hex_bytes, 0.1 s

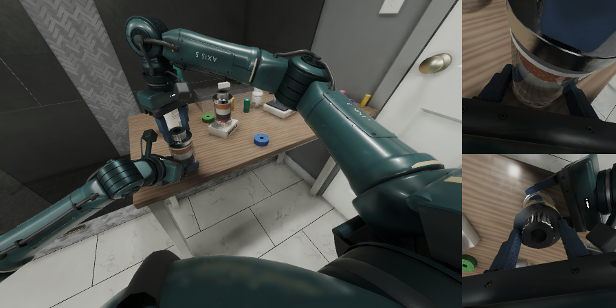R -149 239 357, 1 100 1, -55 1 -84, 55. L -150 353 354, 31 55 78, 93 -1 -36, 73. Base. Head -23 42. Camera 371, 0 67 74, 100 0 0

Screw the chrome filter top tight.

8008008007FE8018D9A7E8008008008008008006DF800800800800800
